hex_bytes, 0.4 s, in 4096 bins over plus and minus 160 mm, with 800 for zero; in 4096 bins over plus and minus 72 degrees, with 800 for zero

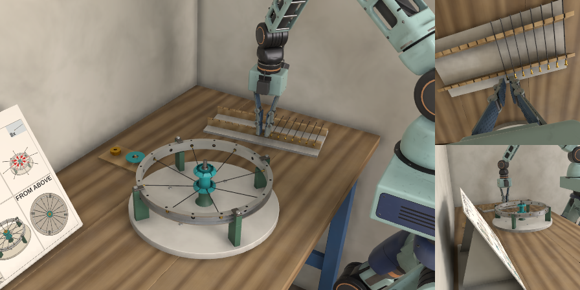R 155 702 1272, 0 100 0, 93 0 -38, 12. Base. Camera 752, 2 51 86, 100 -3 0

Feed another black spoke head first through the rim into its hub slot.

7FF810850800800800E9B800800800
